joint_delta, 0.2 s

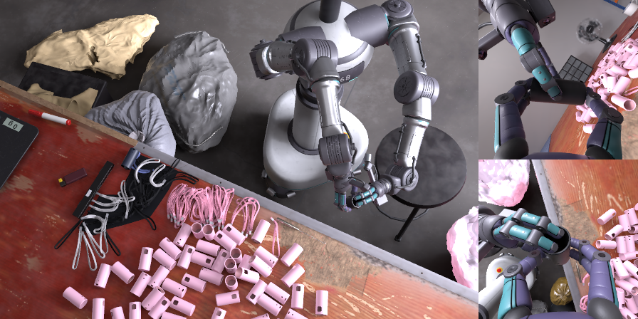R joints 148 -16 -19 74 -141 54 -145, 463 -146 903, 47 12 -88, 53 -83 17, 23, tips 0 -18 96, 8 16 97, -8 17 96. L joints 102 -11 34 44 -82 62 67, 462 -140 895, 18 -92 34, -32 -38 -87, 51, tips 0 35 96, 8 -29 97, -8 -27 97. Torso joints 106. Camera 751 -454 2070, -38 8 -92, 32 94 -5

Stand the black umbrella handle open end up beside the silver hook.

R500500500500500500500485t500513495i500490497m500491497 L500500500501500500499504t500503500i500495500m500497500
